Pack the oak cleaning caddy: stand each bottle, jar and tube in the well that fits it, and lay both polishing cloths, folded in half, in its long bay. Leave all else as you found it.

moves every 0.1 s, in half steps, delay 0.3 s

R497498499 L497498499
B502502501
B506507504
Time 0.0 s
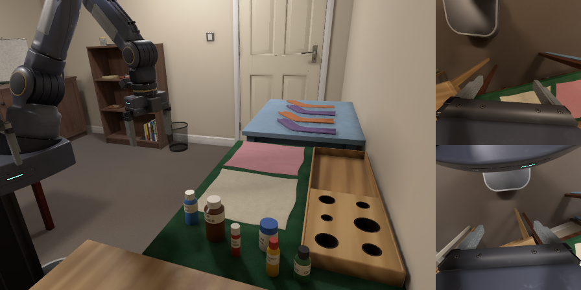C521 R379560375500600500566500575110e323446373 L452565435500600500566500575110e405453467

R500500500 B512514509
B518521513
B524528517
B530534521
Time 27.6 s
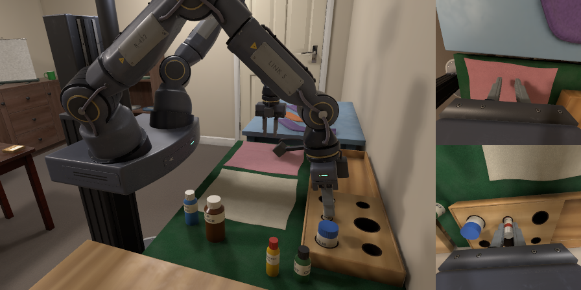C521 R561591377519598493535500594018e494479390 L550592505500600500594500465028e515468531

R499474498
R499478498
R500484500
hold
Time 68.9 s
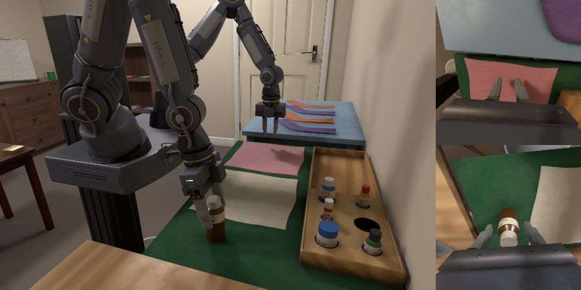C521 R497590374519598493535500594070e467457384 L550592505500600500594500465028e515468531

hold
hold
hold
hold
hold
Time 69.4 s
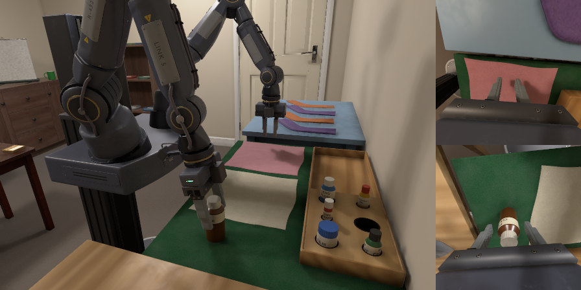C521 R497590374519598493534500594063e466457384 L550592505500600500594500465028e515468531

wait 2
R498490501500500500492
R498474501
R500450500
R504422499
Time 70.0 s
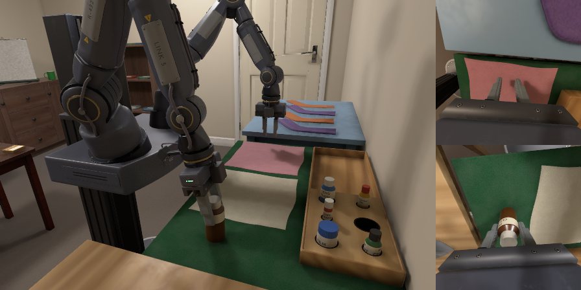C521 R497590374519598493534500594043e466456384 L550592505500600500594500465028e515468531

R523410499
R549412498
R576434494
R596460495
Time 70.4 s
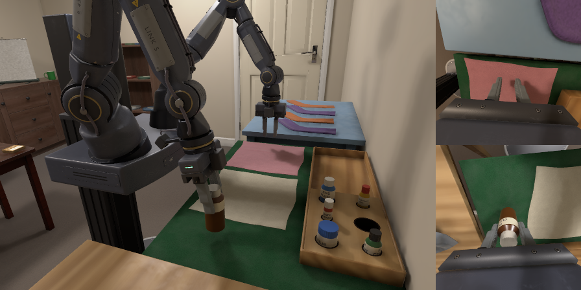C521 R498578374519598493534500594043e451449386 L550592505500600500594500465028e515468531

R605484494e569518513
R608494495
R609498494
R605498494
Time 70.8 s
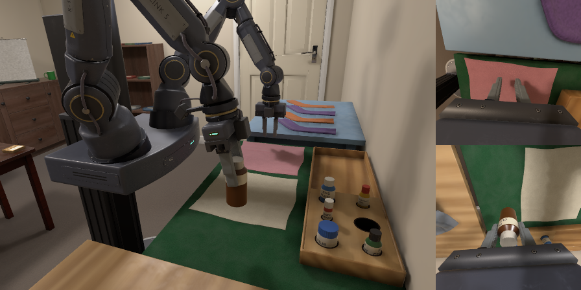C521 R515566373519598493535500594043e455450388 L550592505500600500594500465028e515468531

R606498493
R608498495
R609498494
R606496493
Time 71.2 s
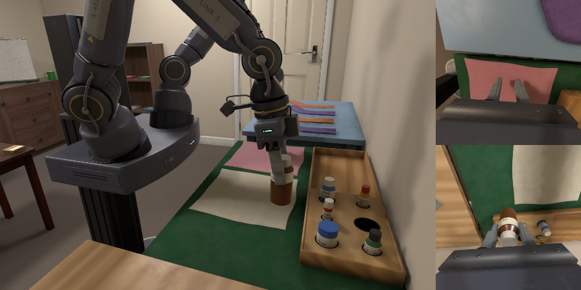C521 R538566372519598493535500594043e471458389 L550592505500600500594500465028e515468531

R605502494
R599514493
R583532494
R564550495
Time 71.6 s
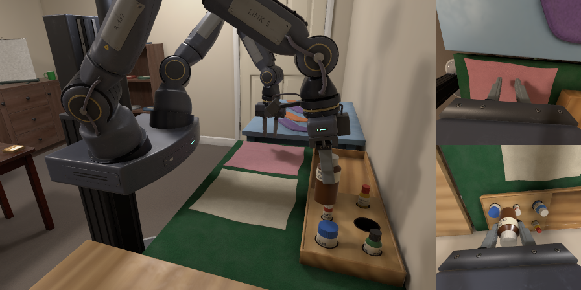C521 R561566371518598493534500594043e486470390 L550592505500600500594500465028e515468531

R539554497
R518546498
R503528498
R499514498
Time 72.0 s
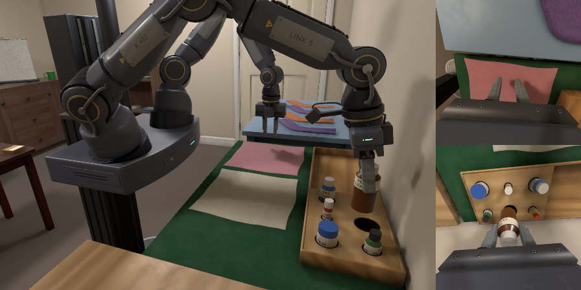C521 R577574370518598493534500594043e497484390 L550592505500600500594500465028e515468531

hold
hold
hold
hold
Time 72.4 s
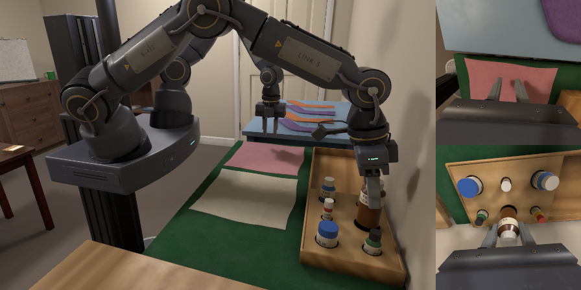C521 R579580370519598493534500594043e499487389 L550592505500600500594500465028e515468531

hold
R498502501
R499506503
R498508501
R497506499
R497508499
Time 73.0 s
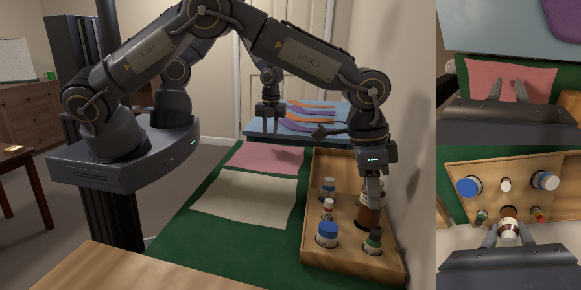C521 R579581370519598493534500594043e499487390 L550592505500600500594500465028e515468531

R498508501
R498508501
R497508499
R497508499
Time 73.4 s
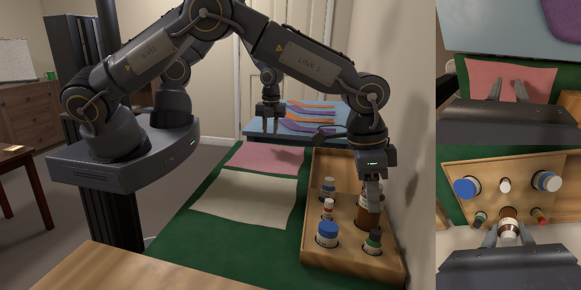C521 R579583370519598493534500594043e500488390 L550592505500600500594500465028e515468531

R497508499
R499508498
R499508498
R497508499
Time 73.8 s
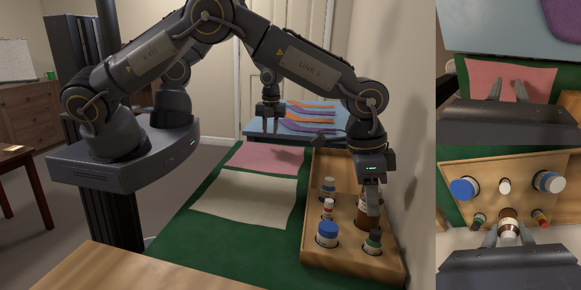C521 R579585370519598493534500594043e500489390 L550592505500600500594500465028e515468531

R497508499
R497508499
R497506499
R497504499
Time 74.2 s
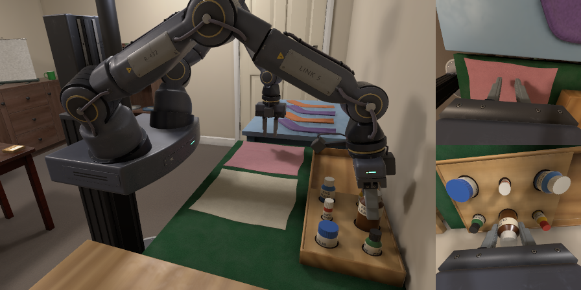C521 R579587370519598493534500594043e501491389 L550592505500600500594500465028e515468531

hold
hold
R497500499499500498517
hold
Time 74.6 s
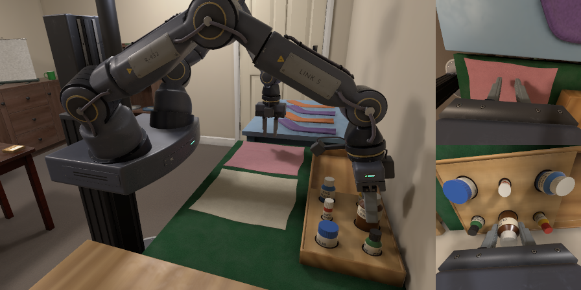C521 R579588370519598493534500594043e501491389 L550592505500600500594500465028e515468531

hold
hold
hold
hold
R498494501
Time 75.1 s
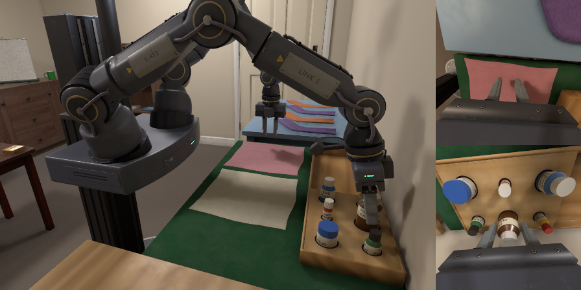C521 R579589370520598492535500594060e501491389 L550592505500600500594500465028e515468531

R498480501
R498460501
R493434504501498502500
R490416514501494502500
R479436541501480502500
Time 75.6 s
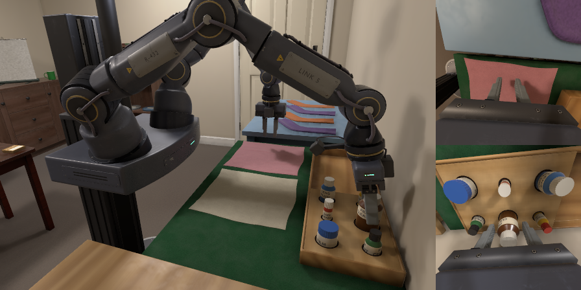C521 R579586370520598492535500594060e500489390 L550592505500600500594500465028e515468531

R467470568501468504500
R460496583501462504500
R460508583501462504500
R460512583502462506500
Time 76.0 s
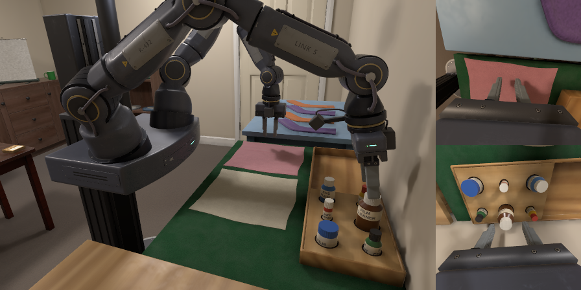C521 R576573376519598495525500597060e495479392 L550592505500600500594500465028e515468531

R461512582500462507500
R462512579499462506500
R460512583501460504500
R460512580501462504500
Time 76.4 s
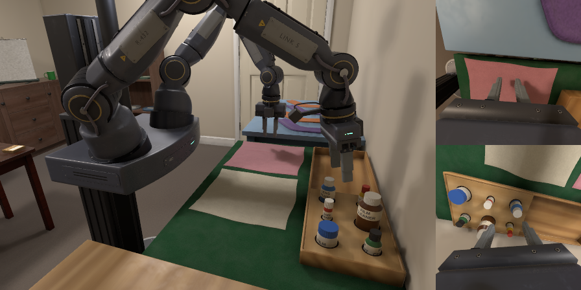C521 R568575393516599500498500600060e492474395 L550592505500600500594500465028e515468531

R460512580499462506500
R458512581497460507500
R459512579498462504500
R459512579498462504500
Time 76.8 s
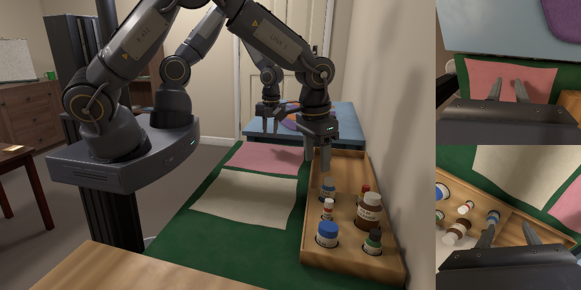C521 R560578410512599503471500596060e491472400 L550592505500600500594500465028e515468531

R461512577498462504500
R460512580498462504500
R460512580498462504500
R459512579496462505500
